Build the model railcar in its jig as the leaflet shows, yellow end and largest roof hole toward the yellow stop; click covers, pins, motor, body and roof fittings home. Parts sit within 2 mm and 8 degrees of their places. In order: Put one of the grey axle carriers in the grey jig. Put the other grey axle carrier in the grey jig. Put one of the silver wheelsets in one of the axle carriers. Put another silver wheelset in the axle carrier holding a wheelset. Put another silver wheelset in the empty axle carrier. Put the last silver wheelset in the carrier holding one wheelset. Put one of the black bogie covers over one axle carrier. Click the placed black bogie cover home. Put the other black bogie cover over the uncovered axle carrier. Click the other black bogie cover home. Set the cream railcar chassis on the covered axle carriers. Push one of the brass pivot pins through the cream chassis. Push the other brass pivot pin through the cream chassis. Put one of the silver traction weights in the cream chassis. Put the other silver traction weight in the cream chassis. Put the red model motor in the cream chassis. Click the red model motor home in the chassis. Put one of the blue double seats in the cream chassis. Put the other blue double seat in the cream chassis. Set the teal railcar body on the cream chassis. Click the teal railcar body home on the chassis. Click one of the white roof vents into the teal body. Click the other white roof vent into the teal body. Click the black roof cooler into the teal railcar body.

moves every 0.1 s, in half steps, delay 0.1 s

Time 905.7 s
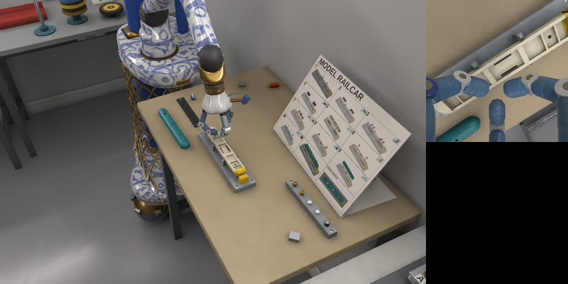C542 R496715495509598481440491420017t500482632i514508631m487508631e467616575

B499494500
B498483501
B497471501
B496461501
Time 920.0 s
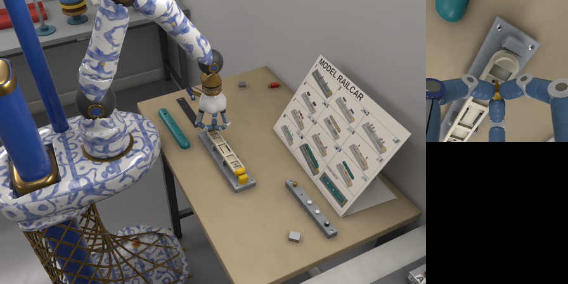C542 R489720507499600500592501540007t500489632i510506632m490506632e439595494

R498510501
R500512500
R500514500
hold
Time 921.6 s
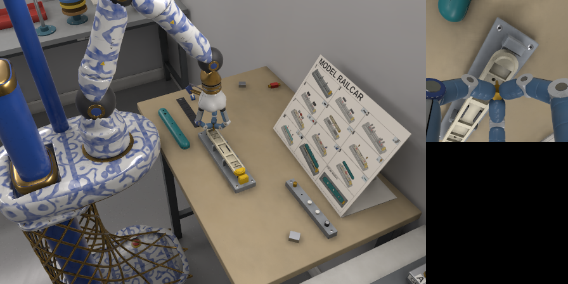C542 R489718507499600500591501541007t500489631i510506632m490506631e438594493

R500518500
R500512500
R499512498
hold
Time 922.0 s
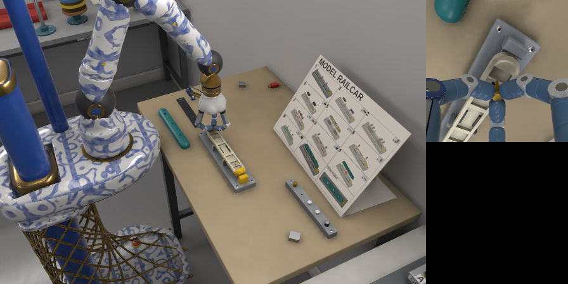C542 R489721507500600500591500541007t500489631i510506631m490506631e440595494

R500512500
hold
hold
R500504500
R500494500
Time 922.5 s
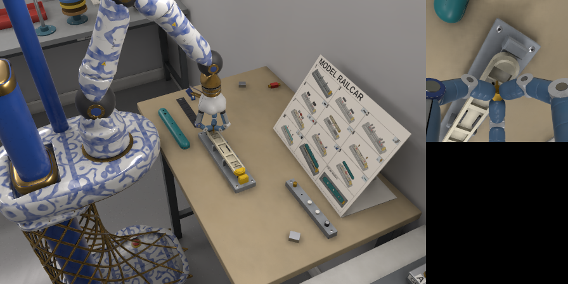C542 R489721507500600500591500541007t500489631i510506631m490506631e440595494

R500490500
R500488500
R500490500
R500492500
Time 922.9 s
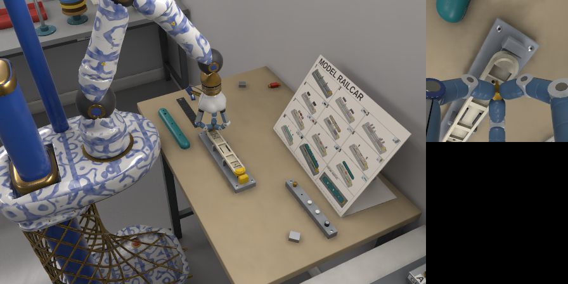C542 R489719507499600500591501541007t500489631i510506632m490506631e439595493

hold
hold
hold
R500510500
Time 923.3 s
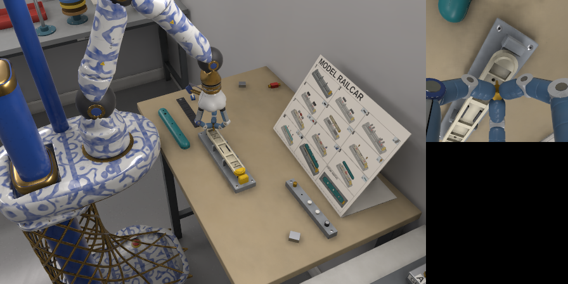C542 R489718507499600500591501541007t500489631i510506632m490506631e438594493

R499520498
R499518498
R500512500
R500512500
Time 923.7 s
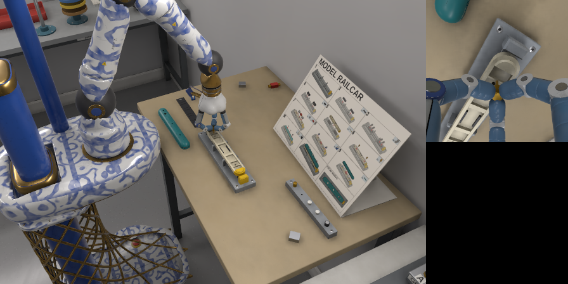C542 R489720507499600500591501541007t500489631i510506632m490506631e440595494

R500512500
hold
hold
R500504500
R500496500
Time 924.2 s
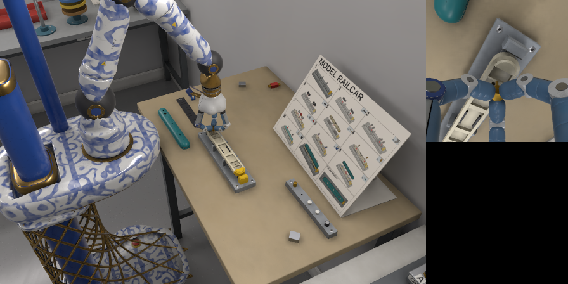C542 R489721507500600500591500541007t500489631i510506631m490506631e440595494

R501494497
R502494495
R504496491
R504500491
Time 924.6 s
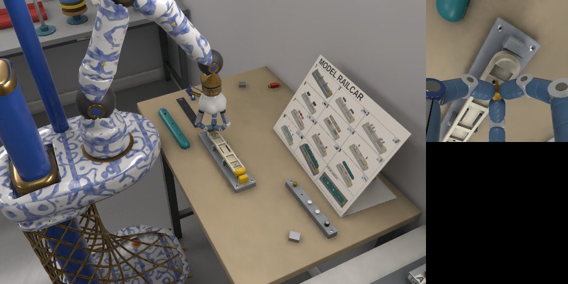C542 R489720507499600500591501541007t500489631i510506632m490506631e439595493

R503500494
R501500497
hold
hold
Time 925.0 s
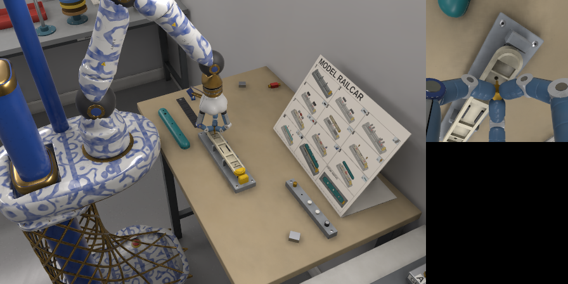C542 R490720505499600500591501541007t500489631i510506632m490506631e439595493

R500504500
R499508498
R499510498
R500508500
R500506500
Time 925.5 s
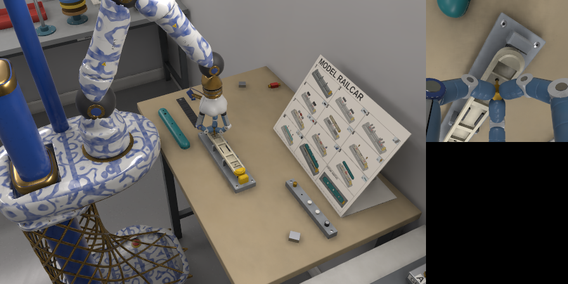C542 R490721505499600500591501541007t500489631i510506632m490506631e440595493

R500506500
hold
hold
hold
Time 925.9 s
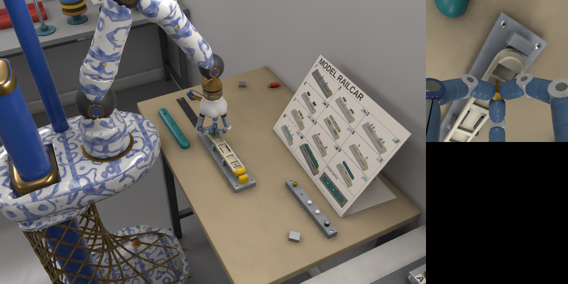C542 R490722505499600500591501541007t500489631i510506632m490506631e441596493

R500504500
R500510500
R500512500
R500512500
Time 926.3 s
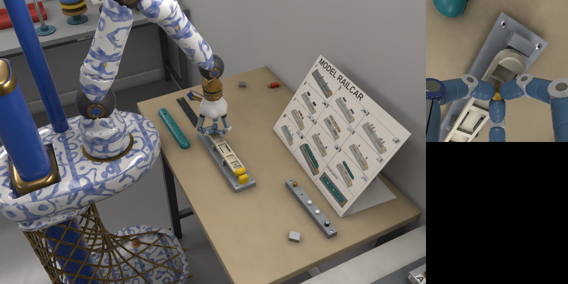C542 R490723505499600500591501541007t500489631i510506632m490506631e442596493

R500512500
R500510500
R500512500
R500512500
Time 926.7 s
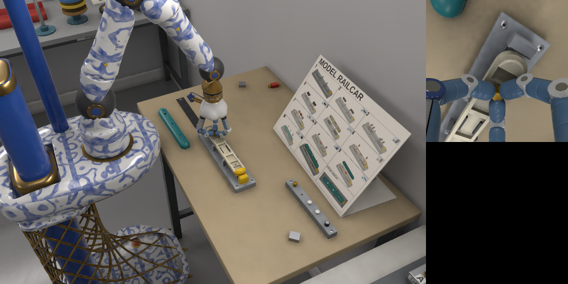C542 R490725505499600500591500541007t500489631i510506632m490506631e443597494

R500512500
hold
hold
R500502500
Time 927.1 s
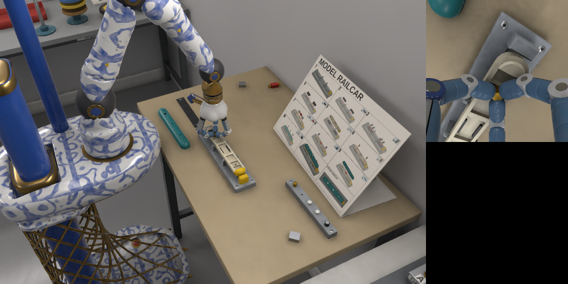C542 R490726505499600500591501541007t500489631i510506632m490506631e444597494

R500500500t500506496i491495493m509495494
Rt500502499i497498498m503498498
Rt500499500i501500500m499500500
R501500502t500498500i501501500m499501500
Rt500498500i501501500m499501500
R502500499t500498500i502501500m498501500
Rt500498500i502501500m498501500
R500500500i502501500
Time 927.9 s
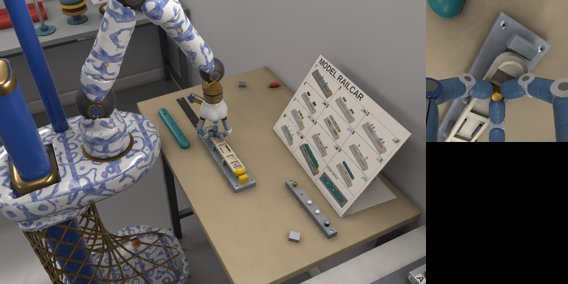C542 R490726505499600500591501541011t500486632i512507632m488507632e444597494

Rt500499500
hold
Ri501501500
hold
Ri501501501
R500496500i501500501
R502484499
R504470495t500498500i502501500m499501500
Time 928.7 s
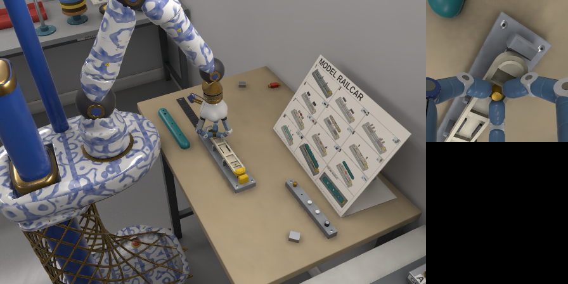C542 R490725505499600500591501541015t500485632i514508632m486508632e444597494

R521462480500502500500
R543462463500504500500t500498501i501501500m499501501
R569470442500506500500
R584478429500508500500m499500501
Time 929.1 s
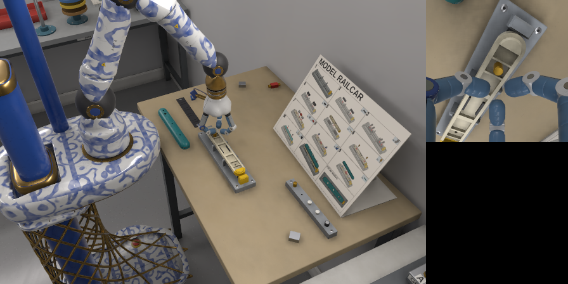C542 R494718501499600500592500540018t500483632i515509632m486509632e441595492

R591486421500508500500m499500500
R594490417500508500500
R594496417499508498500
R595502419499508498500
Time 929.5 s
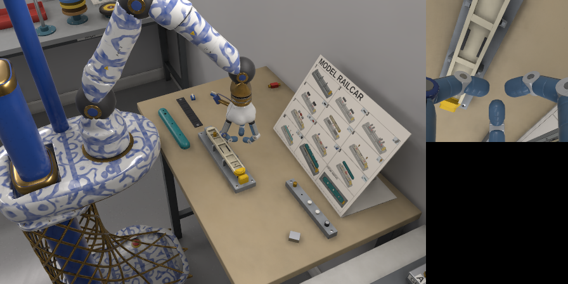C542 R513715485499600501594501535019t500482633i515509632m485509632e451600486

R595508419499508498500
R595514419499508498500
R591522421499508498500
R587530425499508498500
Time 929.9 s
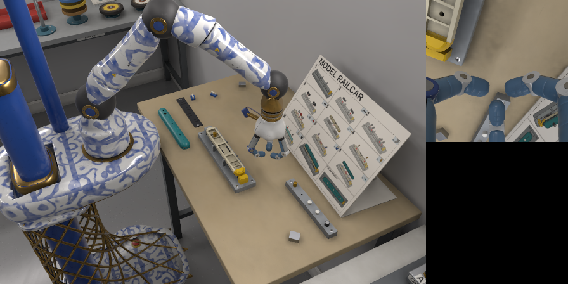C542 R532716468498600502596501529019t500482633i515509632m484509632e465611479

R574536439499508498500
R555540454
R531536474
R515528490498502496500
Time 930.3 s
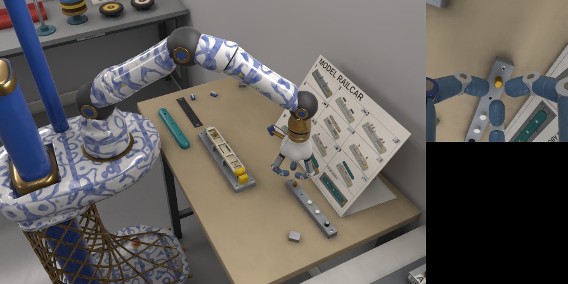C542 R547723455498600502597502524020t500482633i515509632m484509632e477627472

R506516499
hold
hold
hold
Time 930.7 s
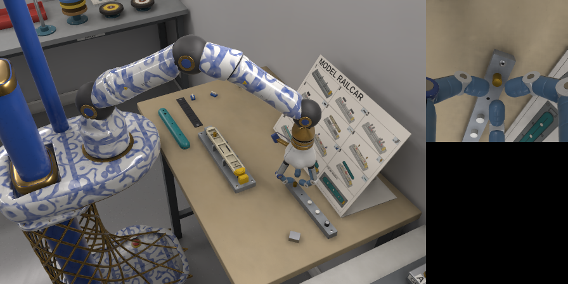C542 R549727453499600501597501523020t500482633i515509632m484509632e479630472

R498510501
R497518504
R497520504
R499516503
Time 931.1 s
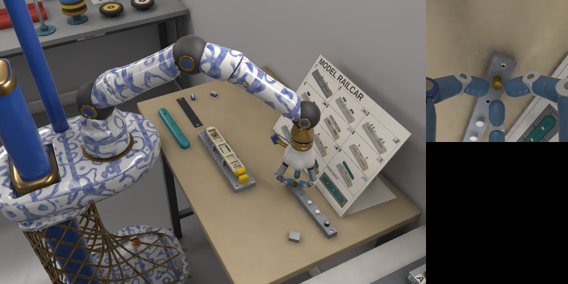C542 R549729453499600501597500523020t500482633i515509632m484509632e479630472

R500512500
R500508500
hold
hold
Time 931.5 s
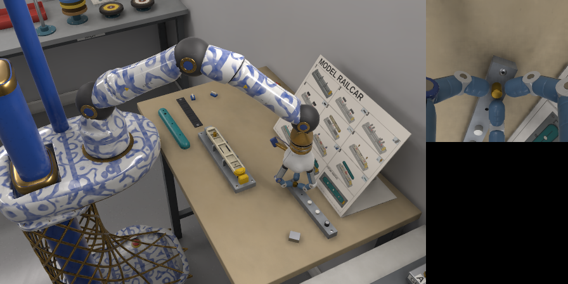C542 R549731454499600501597500523020t500482633i515509632m484509632e480631472

R500500500t500503500i498499500m502499500
Rt500505500i496498500m504498500
Rt500505500m504498500
Rt500504500i496498500m504498500
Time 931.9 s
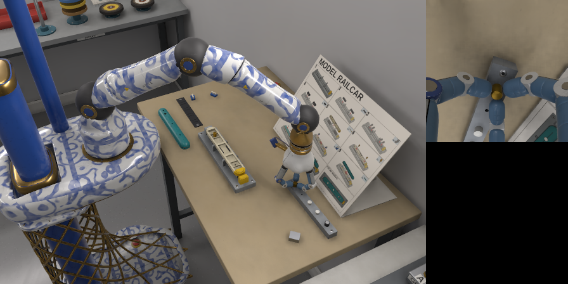C542 R549732454499600501597500523014t500486633i513508632m487508633e480632472

Rt500504500i496497500m504498500
Rt500499500m502499500
Rt500503498i496498497m504497497
Rt500507495i492495493m509495493
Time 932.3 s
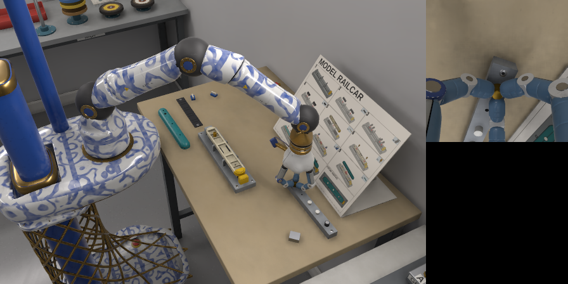C542 R549732454499600501597500523009t500487633i511506633m489506633e480631472

Rt500510492i488493489m513493489
Rt500509493i489494491
Rt500508494m512493491
hold
hold
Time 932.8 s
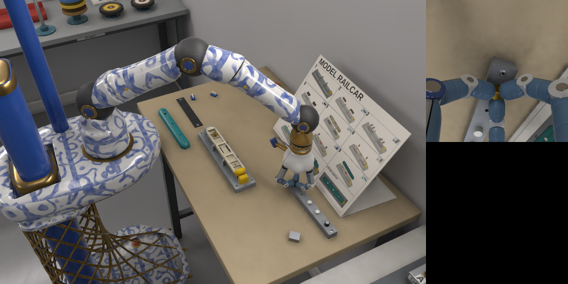C542 R549732454499600501597500523007t500489632i510506631m490506632e480632472

R500478500
R496456502
R475440509500496500500
R447436520501494502500
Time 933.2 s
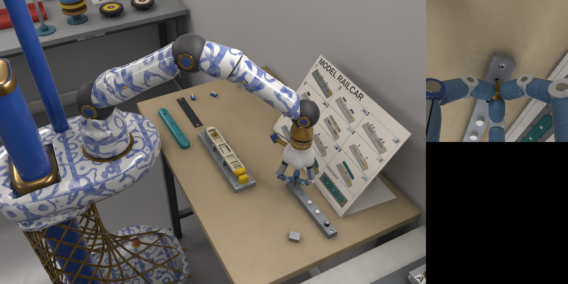C542 R548726454500600501597500524007t500489632i510506631m490506632e479629472

R413444533501490502500
R389458542500486500500
R375476547501484502500
R374490548499486503500
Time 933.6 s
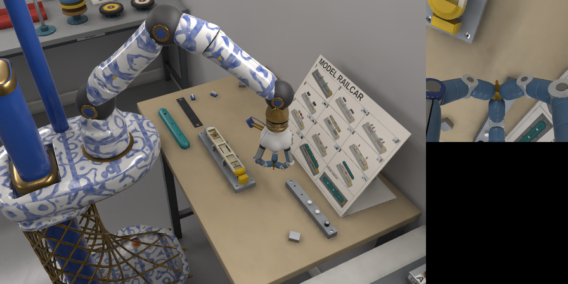C542 R530716461501600501595499532007t500489632i510506631m490506632e465612476

R388504545499488503500
R406514537502490504500
R437520523502492504500
R465520512
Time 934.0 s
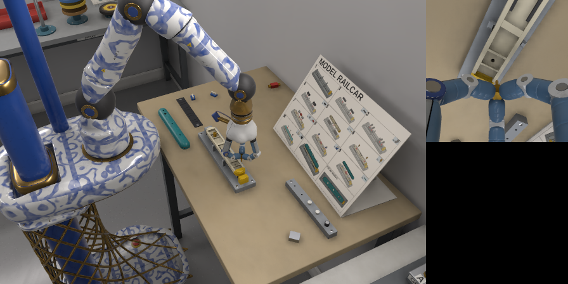C542 R508717470500600501592500539007t500489632i510506631m490506632e450600480

R486514508
hold
hold
hold
R500502500
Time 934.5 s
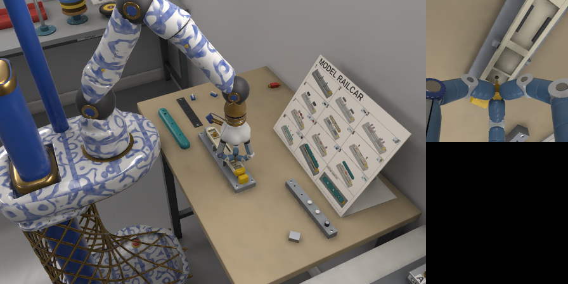C542 R505720471499600501592501540007t500489632i510506631m490506632e449600480

R500506500
R502508499
R500508500
R500508500
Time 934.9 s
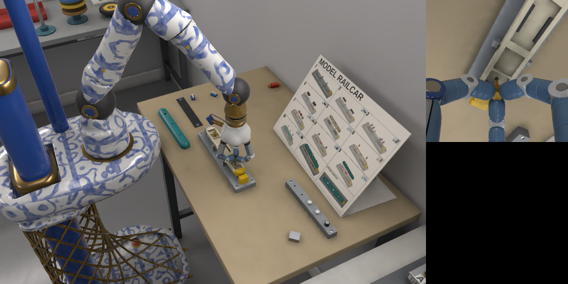C542 R506721471499600501592501540007t500489632i510506631m490506632e450600480

R500506500
hold
R500500500
hold
hold
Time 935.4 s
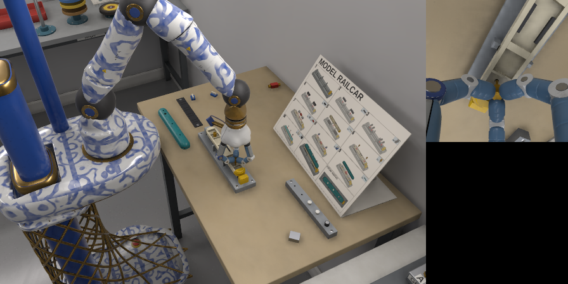C542 R506722471499600501592501540007t500489632i510506631m490506632e451601480

R500504500
R500510500
R500512500
R500512500
R500512500
